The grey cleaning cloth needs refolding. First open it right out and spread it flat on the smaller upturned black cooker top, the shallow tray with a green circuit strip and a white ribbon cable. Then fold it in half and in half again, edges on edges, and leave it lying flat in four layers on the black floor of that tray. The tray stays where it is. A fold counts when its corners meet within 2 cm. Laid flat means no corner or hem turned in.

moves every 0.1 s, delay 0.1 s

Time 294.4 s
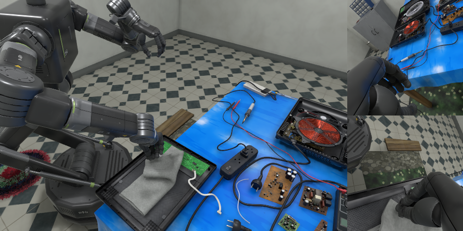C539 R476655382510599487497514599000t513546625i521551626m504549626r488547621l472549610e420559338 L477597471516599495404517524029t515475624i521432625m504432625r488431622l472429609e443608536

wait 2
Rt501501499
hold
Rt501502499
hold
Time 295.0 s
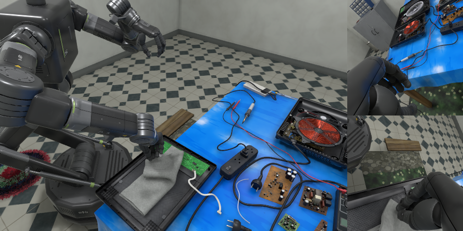C539 R476655382510599487497514599000t513542624i521551626m503550625r488551621l472552610e420559338 L477597471516599495404517524029t515475624i521432625m504432625r488431622l472429609e443608536

Rt501503499i500498499
hold
hold
Rt501503499
hold
Rt501503499
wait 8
Ri500499500
hold
Rt501502499
hold
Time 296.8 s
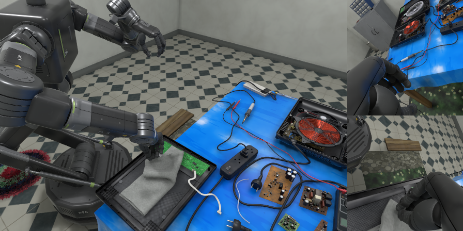C539 R476655382510599487497514599000t514543624i522552626m503550625r488551621l472552610e420559338 L477597471516599495404517524029t515475624i521432625m504432625r488431622l472429609e443608536

Ri500499499
Ri500499499
Rt501503498i500499499m501499499
R499500501501503500500t501502499i500499500m501500500r500502500l500502500e500499499
R498501502502510499500t500494500i501506501m500507500r500508501l499508500e495501497
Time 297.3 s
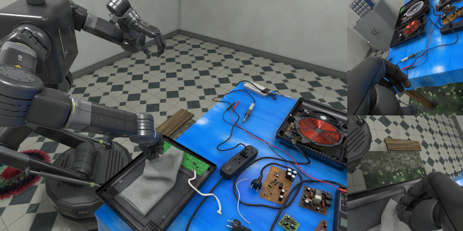C539 R476655382510599487497514599000t514543623i522552625m504550625r488551621l472552610e420559338 L477597471516599495404517524029t515475624i521432625m504432625r488431622l472429609e443608536

R498503502503517499500t500485501i501514502m500515501r500513501l499511500
R497504502504520498500t500482500i501517500r500515500l501514500
R498504502505521498500t500486500i499513499m500512500r500511500l501510500
R498504502505521498500i499506499l501508499
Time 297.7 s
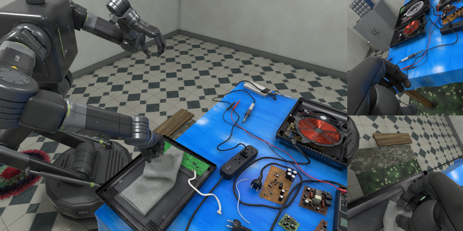C539 R476657382508599489514510598017t514531624i523563627m504562626r488563622l471563610e417559336 L477597471516599495404517524029t515475624i521432625m504432625r488431622l472429609e443608536

R498504503505521498500t501498501
R498504503505521498500i499500500l500502500
R498503503504518498500
R498504501502512499500t500501500i499499499
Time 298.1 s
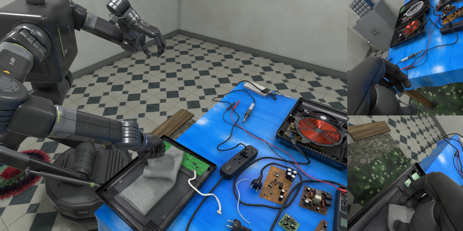C539 R476659383508599493541503591030t515524624i522569626m504568625r487569622l472571609e413560334 L477597471516599495404517524029t515475624i521432625m504432625r488431622l472429609e443608536

R498504501501507499500t500501500
R499505501
R499504501
hold
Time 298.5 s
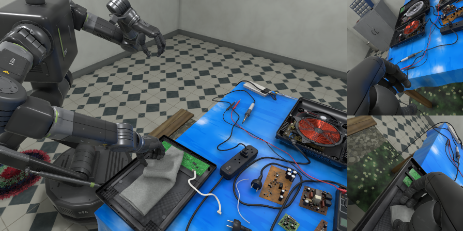C539 R475661384508599494552500586028t515525624i521568625m504568625r487569622l472571609e413560334 L477597471516599495404517524029t515475624i521432625m504432625r488431622l472429609e443608536

R499500501
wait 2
Rt500502500m500498500r500497500l500498500
Rt500505500i500497500m500495500r500494500l500495500
Rl500495500
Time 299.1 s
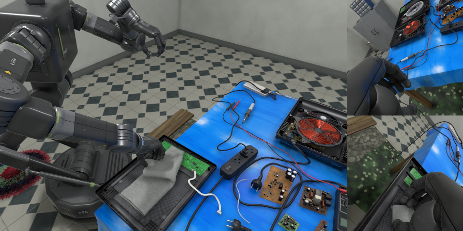C539 R475662384509599494552500586028t515525624i521568625m504568625r488568622l472571609e413560335 L477597471517599495404517524029t515475624i521432625m504432625r488431622l472429609e443608536

Rt501505500i500497500m500495500r500494500l500494500
Rt501505500i500497500m500495500r500494500l500494500
Ri500497500r500494500l500494500
Rt500505500i500496500m500495500r500494499l500494500
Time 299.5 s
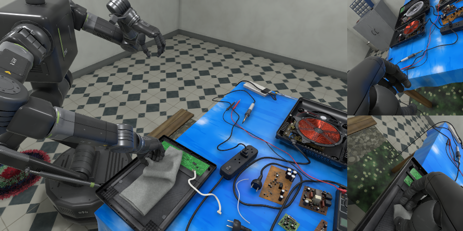C539 R475662384509599494552500586018t515530625i521565625m504562625r487561622l472563609e413560335 L477597471517599495404517524029t515475624i521432625m504432625r488431622l472429609e443608536

Rt500505500i500496500m500495500r500494499l500494500
Rt500505500i500496500r500494500l500494500
Rt500506500i500496500m500495500r500495500l501494500
Rt501506499i500496500m500495500r500495500l501494500
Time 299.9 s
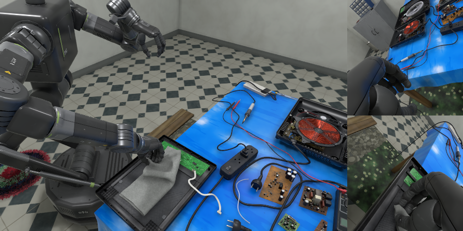C539 R475662384509599494552500586008t514535625i521560625m504556625r487553622l472556610e413560335 L477597471517599495404517524029t515475624i521432625m504432625r488431622l472429609e443608536

Rt501507499i500496500m500495500r500495500l500495500
Rt501504499i500495500m500494499
Rt501503499i500495500m500493499
Ri500494500m500498499
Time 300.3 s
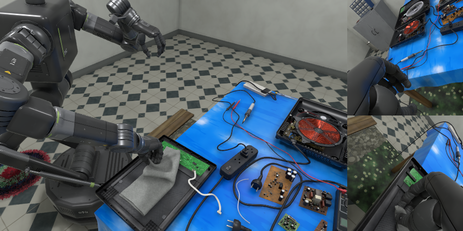C539 R475662384509599494552500586004t514536625i521557626m504553626r487548622l472549610e413560335 L477597471517599495404517524029t515475624i521432625m504432625r488431622l472429609e443608536

Ri500493499
Ri500492498
Rt501508498i500496498m501496499
Rt502515496i499493497m501494498
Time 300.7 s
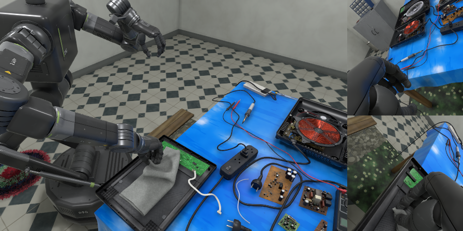C539 R475662384509599494552500586003t514535625i521553626m503552626r487547622l472549610e413560335 L477597471516599495404517524029t515475624i521432625m504432625r488431622l472429609e443608536

Rt502521493i499490496m501493497
Rt502522492
Rm500493496
R499498500
R499496500i498489496
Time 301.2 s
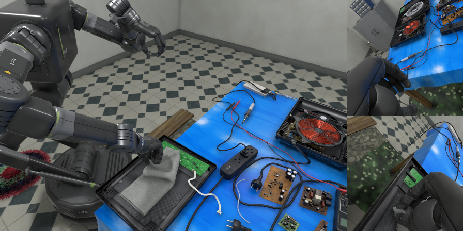C539 R475662384509599494552500586001t514536625i522553626m504552626r487547622l472549610e413560335 L477597471517599495404517524029t515475624i521432625m504432625r488431622l472429609e443608536

R499492500
R499486501m501493497e495492499 Le501500499
R499480501
R499483501
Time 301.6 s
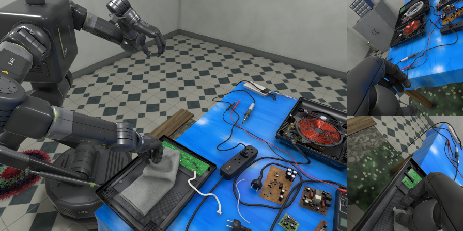C539 R475659383509599494552500586001t514536625i521552626m503552626r487547622l472549610e412559334 L477597471516599495404517524029t515475624i521432625m504432625r488431622l472429609e443608536

hold
hold
R499499501
hold
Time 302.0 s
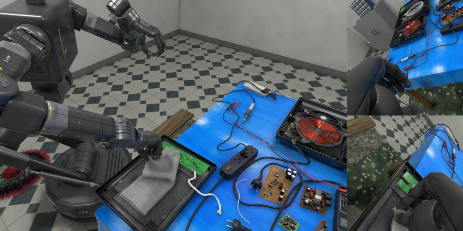C539 R475656384509599494552500586001t514536625i521552626m503552626r487547622l472549610e410557334 L477597471517599495404517524029t515475624i521432625m504432625r488431622l472429609e443608536

R499498501
R504491500500501502500
R510482498500502504500
R516475497499503506500
R518476496499503507500
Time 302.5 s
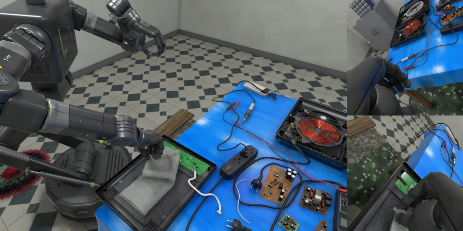C539 R477653383506600494552501585001t514536625i521552626m503552626r487547622l472549610e411556334 L477597471517599495404517524029t515475624i521432625m504432625r488431622l472429609e443608536

R522477496499503506500
R525480496499503505500
R529481495498503504500
R530482495498502504500
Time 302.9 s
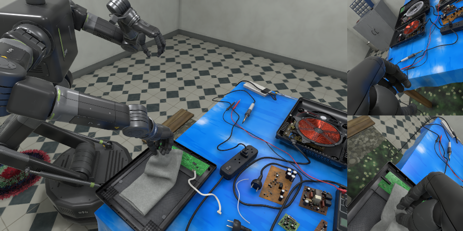C539 R485645381498600493555507583001t514536625i521552626m503552626r487547622l472549610e416551337 L477597471517599495404517524029t515475624i521432625m504432625r488431622l472429609e443608536

R522487497498502503500
R511493499499501501500
hold
hold
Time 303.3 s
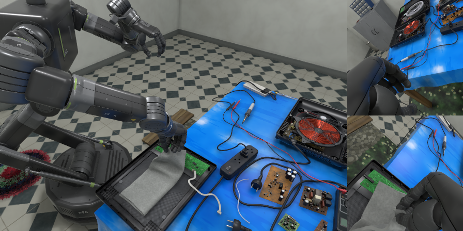C539 R493640380493599491557511581001t514536625i521552626m503552626r487547622l472549610e423548341 L478597471516599495404517523029t515475624i521432625m504432625r488431622l472429609e443608536

hold
R499498501
hold
R504497501
R515496500499502501500
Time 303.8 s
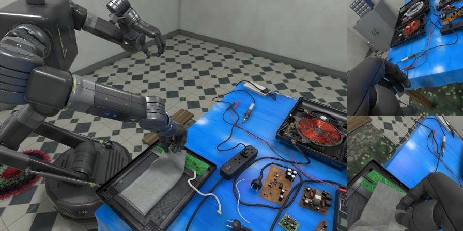C539 R493640380494599491557511581001t514536625i521552626m503552626r487547622l472549610e423548341 L477597471517599495404517524029t515475624i521432625m504432625r488431622l472429609e443608536

R526494500498503501500
R531494500498503502500
R529495500498503501500e524497518
R525497499498504501500
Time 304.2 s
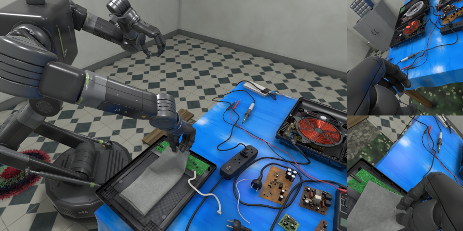C539 R501639379492599490559513580000t514536625i521552626m503552626r487547622l472549610e429548345 L477597471517599495404517524029t515475624i521432625m504432625r488431622l472429609e443608536

R518499499498504500500
R509499499
hold
hold
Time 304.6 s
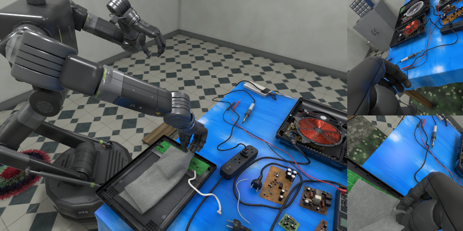C539 R509639379491599488562515577000t514536625i521552626m503552626r487547622l472549610e436548350 L477597471516599495404517524029t515475624i521432625m504432625r488431622l472429609e443608536

hold
hold
hold
R491502509500501501500
R483507517500502501500
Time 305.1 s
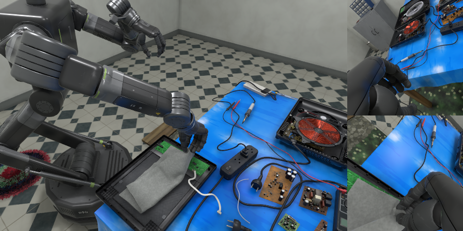C539 R509639378491599488562515577000t514536625i521552626m503552626r487547622l472549610e436548350 L477597471516599495404517524029t515475624i521432625m504432625r488431622l472429609e443608536

R477511523499503501500
R478512523499503500500
R481514522499503499500
R484516520500502498500
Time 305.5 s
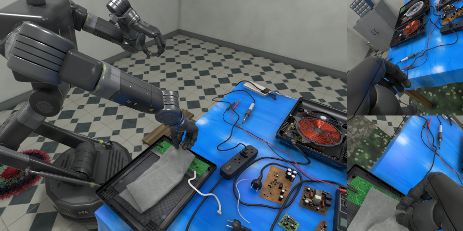C539 R502643386490599488565516574000t514536625i521552626m503552626r487547622l472549610e435544351 L477597471516599495404517524029t515475624i521432625m504432625r488431622l472429609e443608536

R486518518500502497500
R487519517500502497500
R490518514500502497500
R493516512500502497500
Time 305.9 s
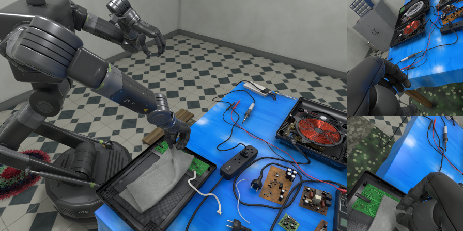C539 R497650393492599488568514572000t513536625i521552626m503552626r487547622l472549610e438543354 L477597471516599495404517524029t515475624i521432625m504432625r488431622l472429609e443608536

R495515508
R495514507501501497500
R497509504
hold
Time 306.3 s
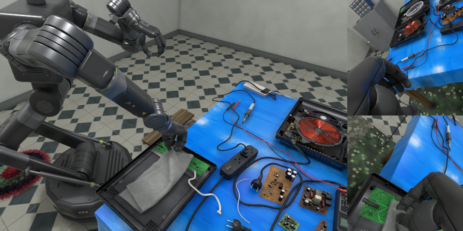C539 R495656396496599489569511571000t513536625i521552626m503552626r487547622l472549610e442544357 L477597471516599495404517524029t515475624i521432625m504432625r488431622l472429609e443608536

R499499501
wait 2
R499499501t503518493i500491496m501494497r500502500l500502500
R499499502t502508497i500500499m501502499r500507500l499506500
R499500502t502496499i500510500m501511500r499516500l500515500
Rt501491500i499514501m500511500r500513500l500517500
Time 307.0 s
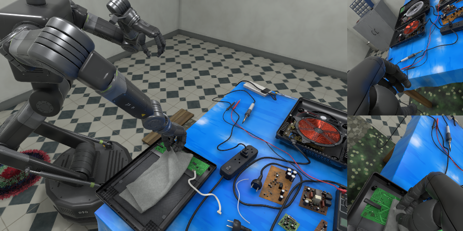C539 R495657396496599489569511571001t514537625i522553626m504553626r487549622l472551610e442545358 L477597471517599495404517524029t515475624i521432625m504432625r488431622l472429609e443608536

R499499502t501489500i500513499m500512499r501508499
Rt500493500i500506499m500506499r501506500l501506499
R499498502t500498500i500501499
R499497502
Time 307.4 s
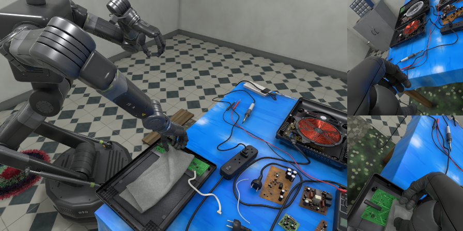C539 R495657397496599489569511571024t515527624i521567625m504566625r488563621l472568609e443544358 L477597471516599495404517524029t515475624i521432625m504432625r488431622l472429609e443608536

R499495502
R499493501
R497487498501500500500
R494481494502499500500
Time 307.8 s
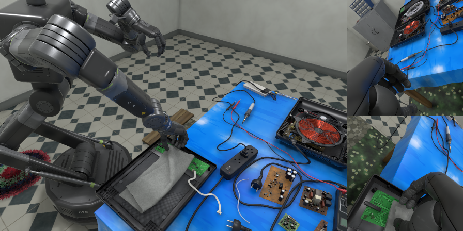C539 R495656397496599489569511571024t515527624i521566625m504566625r488566622l473568609e443543358 L477597471516599495404517524029t515475624i521432625m504432625r488431622l472429609e443608536

R489475487504498501500e469500471
R484473480505497501500e459507463
R475480470505496500500e449514458
R469490462504497498500e443520459
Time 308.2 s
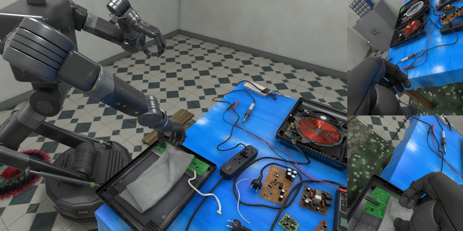C539 R492648393496600493568508573024t515527624i521566625m504566625r488566622l473568609e432543349 L477597471516599495404517524029t515475624i521432625m504432625r488431622l472429609e443608536

R467499461503498498500
R471501465502499498500
R474501469501498499500e457519481
R475501471501498499500e465510488
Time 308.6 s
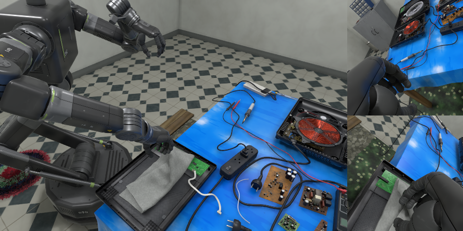C539 R481646379499600498566502575024t515527624i521566625m504566625r488566622l473568609e411551335 L477597471517599495404517524029t515475624i521432625m504432625r488431622l472429609e444608536

R475501471501498499500e473497494
R474502471502499499500e477490497
R475507470502499499500e479496497
R476512470e480504496
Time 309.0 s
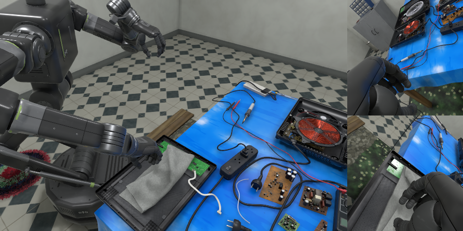C539 R472647368501600500564499577024t515527624i521566625m504566625r488566622l473568609e399552332 L477597471516599495404517524029t515475624i521432625m504432625r488431622l472429609e443608536

R478520473501499499500e485511496
R481522478e488514496
R487517487e495510498
R494507494e498506499
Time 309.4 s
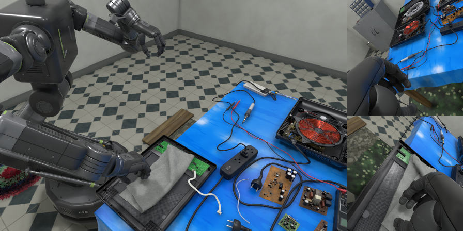C539 R464654358502600503563496578024t515527624i521566625m504566625r488566622l473568609e393555331 L477597471516599495404517524029t515475624i521432625m504432625r488431622l472429609e443608536

hold
hold
hold
R501504500501503499500
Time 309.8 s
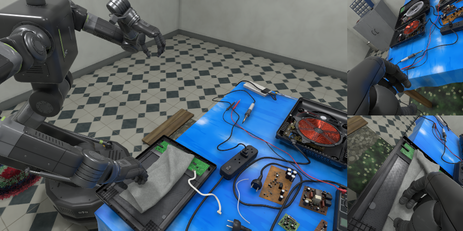C539 R462656357502600503563497578024t515527624i521566625m504566625r488566622l473568609e392556330 L477597471517598495404517523029t515475624i521432625m504432625r488431622l472429609e443608536

R502508500502506498500
R501510499502506498500
R501507499501504499500
R500505500
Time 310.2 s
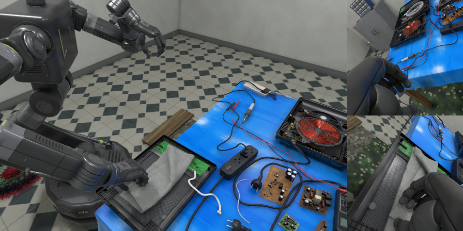C539 R463659356504600504567494574024t515527624i521566625m504566625r488566622l473568609e392558330 L477597471517599495404517524029t515475624i521432625m504432625r488431622l472429609e443608536

R500504501
hold
hold
hold
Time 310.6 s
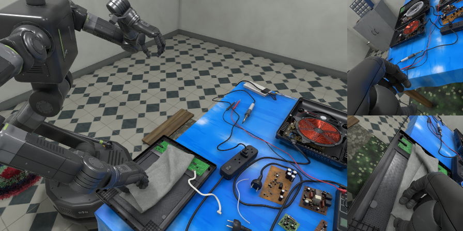C539 R463661356504600505568494573024t515527624i521566625m504566625r488566622l473568609e393559330 L477597471517599495404517524029t515475624i521432625m504432625r488431622l472429609e443608536

R500499502t500504500i500498500m500498500r500497500l500498500
Rt500506500i500495500m500495500r500495500l500496500
R501499502r500495500
R501499502t500505500i500495500m500495500r500494500l500496500
R501499502t500505500i500495500m500495500r500495500l500496500
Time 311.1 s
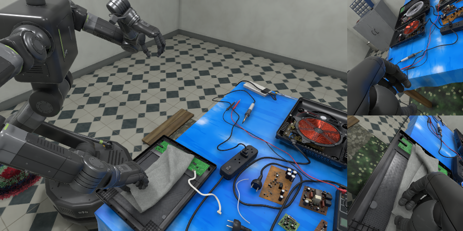C539 R463661356504600505568494573015t515532625i521562625m504563625r488562622l472565609e393559330 L477597471517599495404517524029t515475624i521432625m504432625r488431622l472429609e443608536

R501499502t500505500i500495500m500495500r500494500l500496500
R501499502t500505500i500494500m500495500r500494500l500496500
R501499502t500505500i500494500m500495500r500494500l500496500
R501499502t500506500i500494500m500494500r500494500l500496500
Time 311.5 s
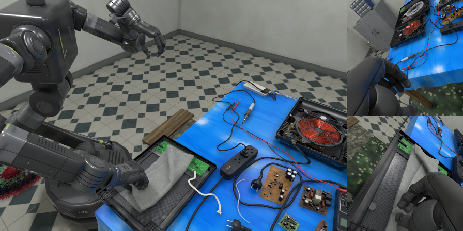C539 R464661357504600505568494573006t515537625i521557626m504558626r488555622l472560609e393560330 L477597471517599495404517524029t515475624i521432625m504432625r488431622l472429609e443608536

R501498502t500507500i500493499m500494500r500494500l500496500
Rt500508499i500492498m500494499l500496500
R500497502t500504498i500492498m500493499l500496500
R500495502t500510497i499493498m500497499l500494500
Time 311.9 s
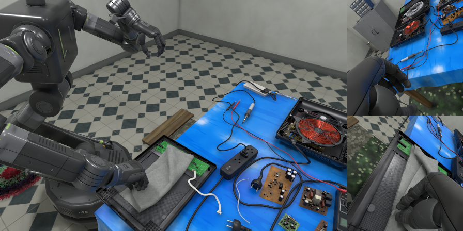C539 R464660357504600505568494573000t515538626i521554627m504552626r488548622l472555609e393560330 L477597471517599495404517524029t515475624i521432625m504432625r488431622l472429609e443608536

R500492501t501517494i499490496m501496497
R499486500t502525492i498488496m501496497
R499483500t502525491e492492500
R499486500i498487495
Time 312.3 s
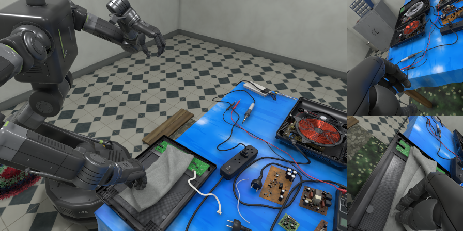C539 R464658357504600504568494573000t515538626i522553626m504551626r488547622l472549609e393558330 L477597471517599495404517524029t515475624i521432625m504432625r488431622l472429609e443608536

hold
hold
hold
hold
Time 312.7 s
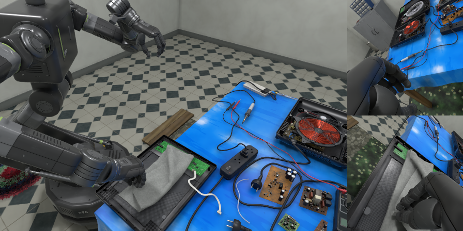C539 R464655357504600505568494573000t515539626i521553626m504552626r488547622l472549609e391556330 L477597471517599495404517524029t515475624i521432625m504432625r488431622l472429609e443608536

R500493495499500500500
R501488489498499501500
R502485483498499502500
R502487483498498502500
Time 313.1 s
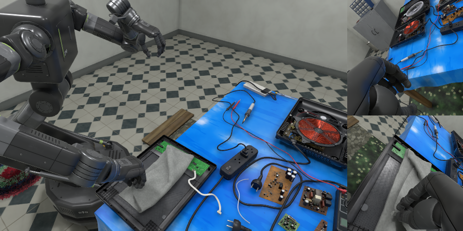C539 R465653355503600503568495573000t515539626i521553626m504552626r488547622l472549609e390555330 L477597471517599495404517524029t515475624i521432625m504432625r488431622l472429609e443608536

R501488482498498502500
R500490483497498502500
R499494488
R499497495
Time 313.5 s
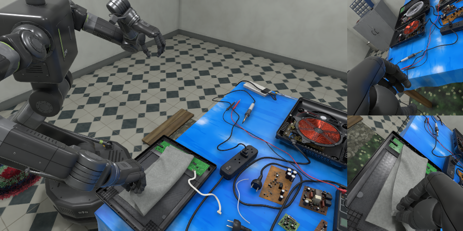C539 R465649348501600500566499575000t515539626i521553626m504552626r488547622l472549609e390554330 L477597471517599495404517524029t515475624i521432625m504432625r488431622l472429609e443608536

hold
hold
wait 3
R495504502500499500500
R490509504
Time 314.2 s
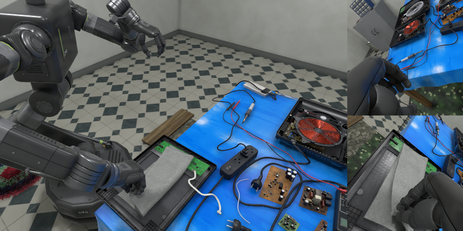C539 R465649347500600500566500575000t515539626i521553626m504552626r488547622l472549609e390553331 L477597471517599495404517524029t515475624i521432625m504432625r488431622l472429609e443608536

R487512505500498500500
R488513505500498500500
R490513504500498500500
R492514504500498500500
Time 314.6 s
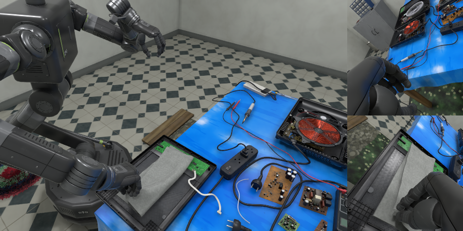C539 R460654348500600500564500577000t515539626i521553626m504552626r488547622l472549609e390554330 L477597471517599495404517524029t515475624i521432625m504432625r488431622l472429609e443608536

R494513503
R496511503
R498507502
hold
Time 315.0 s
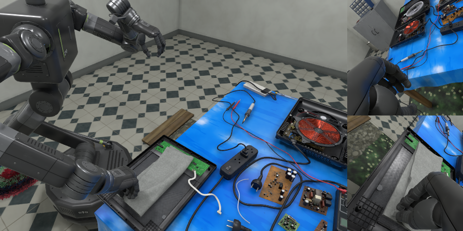C539 R458659349500600500563500578000t515539626i521553626m504552626r488547622l472549609e390556330 L477597471517599495404517524029t515475624i521432625m504432625r488431622l472429609e443608536

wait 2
Rt502522492
R499499501t501514494i500493497m500499498r499505500l499505501
R498499501t501499498i500505499m500509499r499512500l499513501
Rt500488499i500513500m500511500r499520500l500519501
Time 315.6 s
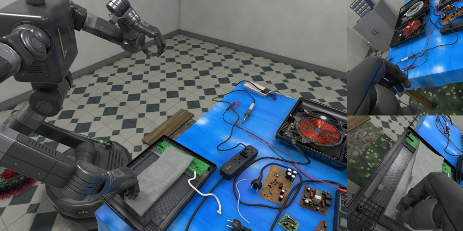C539 R458659349500600500563500578000t515539625i521554627m504552625r487549622l471552609e390557330 L477597471517599495404517524029t515475624i521432625m504432625r488431622l472429609e443608536

R498498501t500485499i500516500m500513500r500517501l501515500
R498497501t500486500i500511499m500510500r501510500l501508499
R498496500t500494500i500504499m500506500l501504499
R498494501t500499500i500499499m500502500
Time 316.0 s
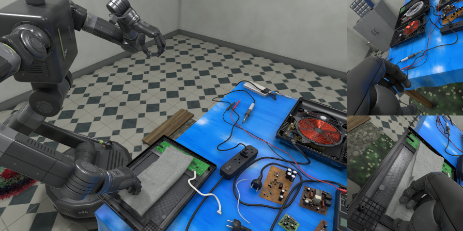C539 R458659349500600500563500578028t515525624i521569625m504567625r487568622l472568609e390556330 L477597471517599495404517524029t515475624i521432625m504432625r488431622l472429609e443608536

R499491502499500501500i500499500
R502486503
R508477506e496493501
R515470512499500501500e497494501
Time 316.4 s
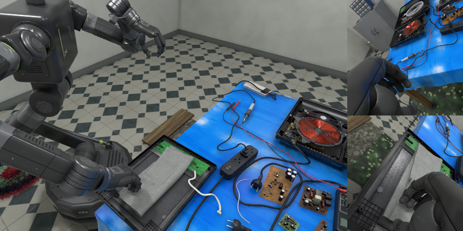C539 R458655350499600499563501578028t515525624i521568625m504568625r488568622l472570609e389554330 L477597471517599495404517524029t515475624i521432625m504432625r488431622l472429609e443608536

R526473522e505502500
R534482531499500501500
R540491539499500501500
R543495541499500501500
